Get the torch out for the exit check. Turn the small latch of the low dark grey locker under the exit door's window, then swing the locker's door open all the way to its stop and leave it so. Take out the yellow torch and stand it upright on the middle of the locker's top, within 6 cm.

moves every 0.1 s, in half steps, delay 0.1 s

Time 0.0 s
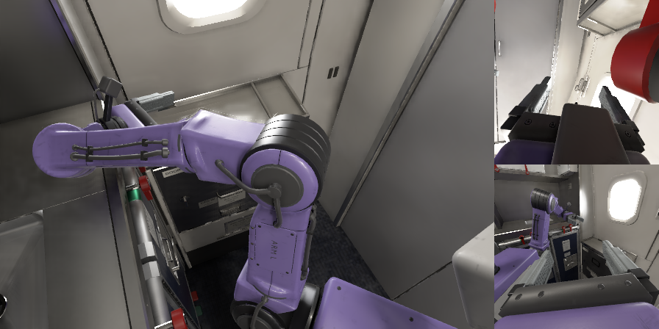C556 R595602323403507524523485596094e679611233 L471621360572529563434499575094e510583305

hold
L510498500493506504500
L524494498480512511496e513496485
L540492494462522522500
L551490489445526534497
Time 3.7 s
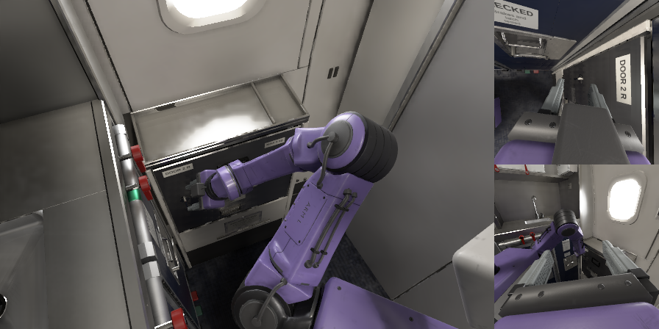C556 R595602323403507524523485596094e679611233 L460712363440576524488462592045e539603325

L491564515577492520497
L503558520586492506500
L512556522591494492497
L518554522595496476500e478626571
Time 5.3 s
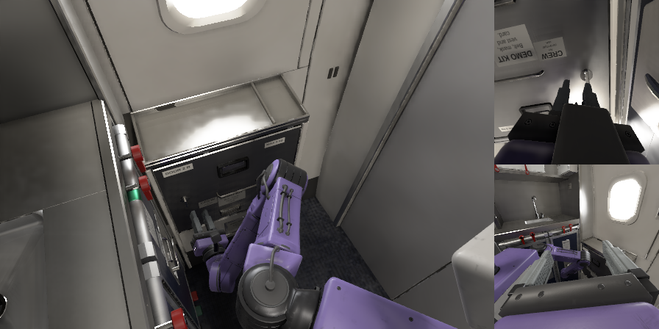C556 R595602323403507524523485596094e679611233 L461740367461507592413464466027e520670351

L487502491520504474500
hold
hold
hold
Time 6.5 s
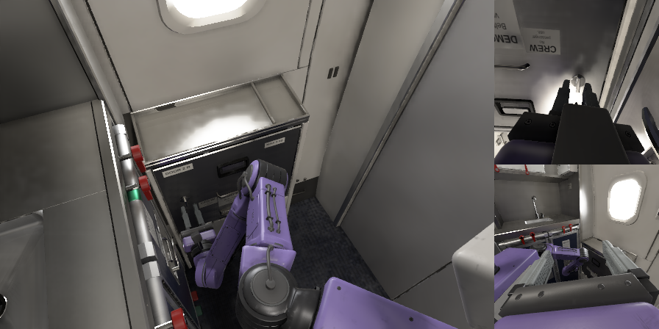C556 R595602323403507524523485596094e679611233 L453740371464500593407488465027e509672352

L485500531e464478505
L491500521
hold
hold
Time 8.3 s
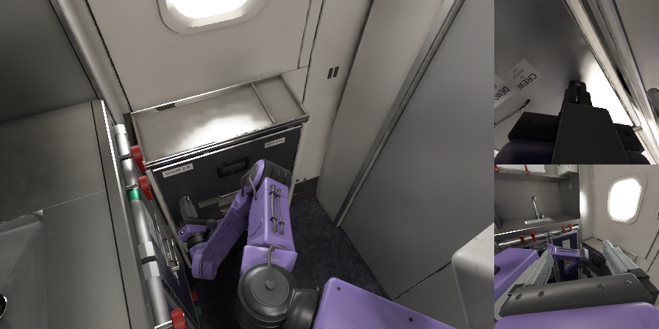C556 R595602323403507524523485596094e679611233 L450740377464501593441422477008e513672352

L506502501462502598500
L507502502471502573500
L507502502482502546500e530520486
hold
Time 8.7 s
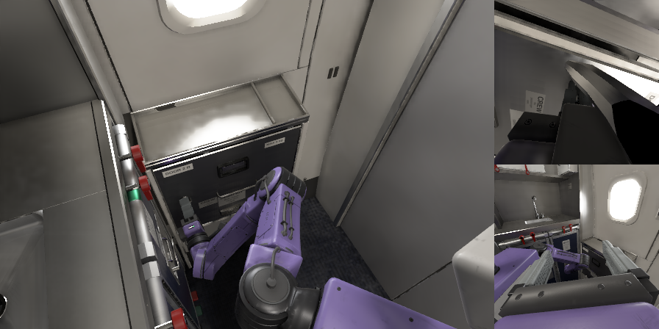C556 R595602323403507524523485596094e679611233 L450740377463500593493400497008e520677349

hold
hold
hold
L500500500500500500500
hold
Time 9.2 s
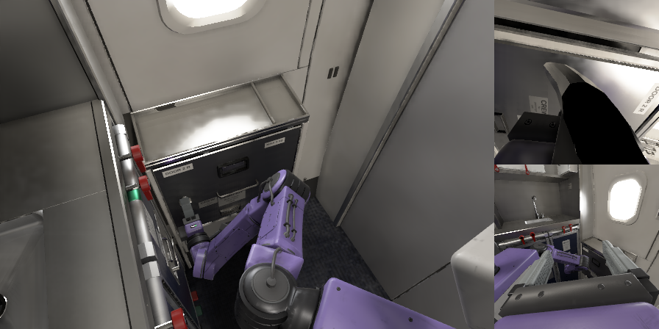C556 R595602323403507524523485596094e679611233 L450740377463500593501400501008e522678349

hold
hold
L500500500500500500500
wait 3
L500500500500500500518
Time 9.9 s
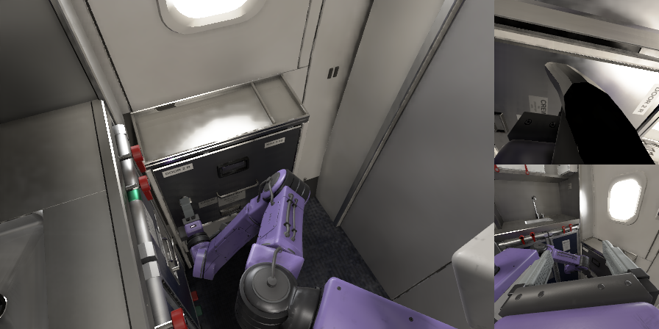C556 R595602323403507524523485596094e679611233 L450740377463500593500400500008e522678349

hold
hold
L506500492497502503500
L516502480495502503500
L535504469492504500500
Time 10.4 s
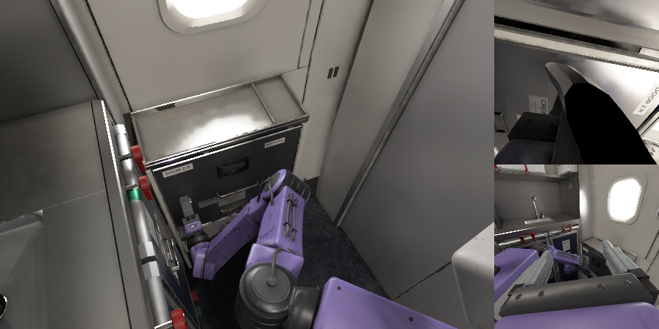C556 R595602323403507524523485596094e679611233 L450740377463500593500400501026e522678349

L558506461486504495497
L583510477481506488500
L604514503474510486500
L616516529471512482500
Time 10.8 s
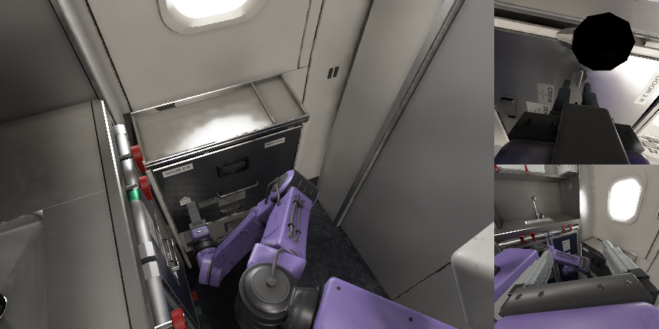C556 R595602323403507524523485596094e679611233 L457741372465507593499400507026e528676348

L622520542469514483500
L612520546471514482497e534408504
L599520550474512486500
L570520551481510488500
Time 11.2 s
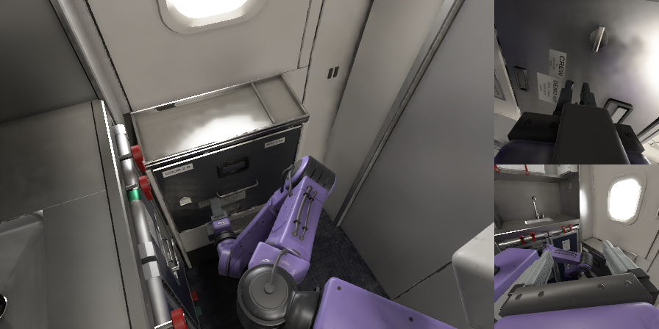C556 R595602323403507524523485596094e679611233 L475744377473525593491403523020e535662349

L540520552486506493500
L512520549
L498516544
L495510530
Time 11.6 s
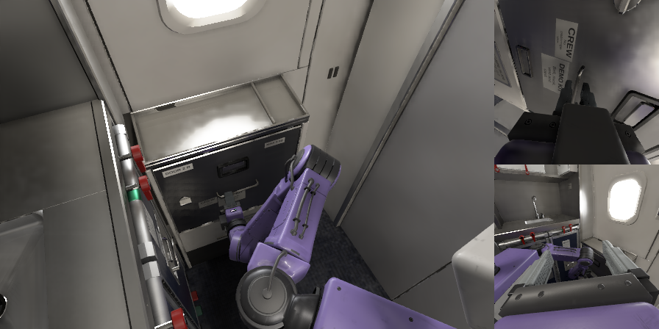C556 R595602323403507524523485596094e679611233 L484747385478534591487406532020e535654350

hold
L499502506
L498500500500500500480
hold
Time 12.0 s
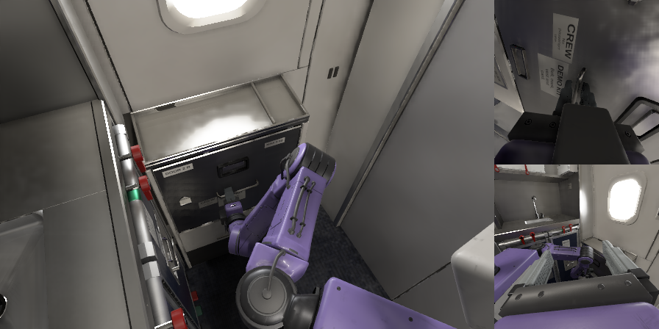C556 R595602323403507524523485596094e679611233 L484748389478535591487406533020e533654350

hold
L500500500
hold
hold
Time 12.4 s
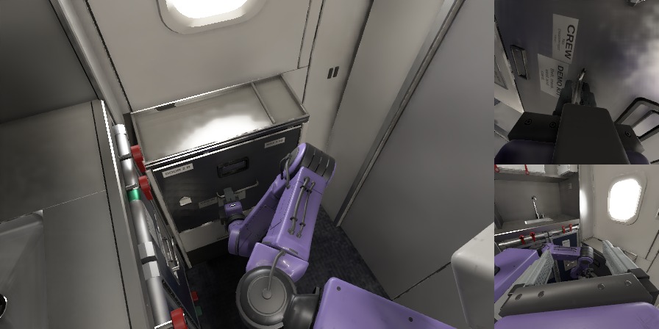C556 R595602323403507524523485596094e679611233 L483748389478535591487406533008e532654350

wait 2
L504500491500496500500
L510500481500490500500
L519500462500480500500
L533500442500470500500
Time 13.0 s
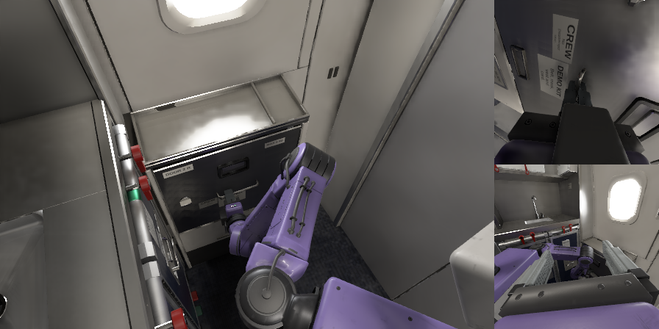C556 R595602323403507524523485596094e679611233 L484748388476535591487406532008e533654350

L546500427500462498500
L558500418500456498500
L568500417500454498500e520474491
L576500417499452496500e518476491
